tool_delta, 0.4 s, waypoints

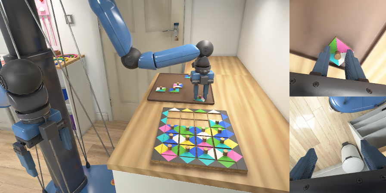R -266 346 373, 0 100 0, 49 0 87, 94. L 245 405 802, 0 100 -1, 100 0 -3, 33. Base. Camera 430, -2 44 90, 100 5 0

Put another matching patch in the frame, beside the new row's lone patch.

R500500500 L500500500500500500473 B500500500
